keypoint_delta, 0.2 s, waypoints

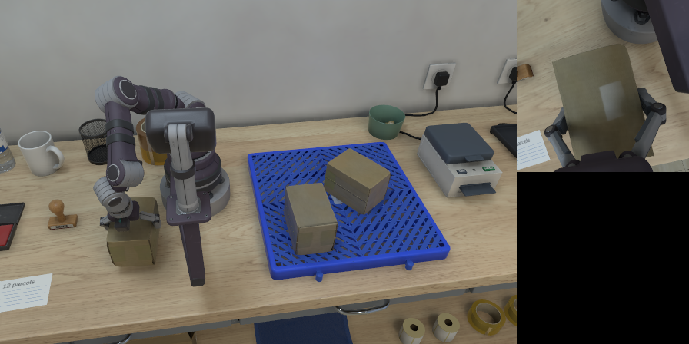R -253 671 602, -4 91 41, 100 0 8, 85. Camera 757, 0 66 76, 100 -1 0

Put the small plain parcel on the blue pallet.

R489478512494500486482500510
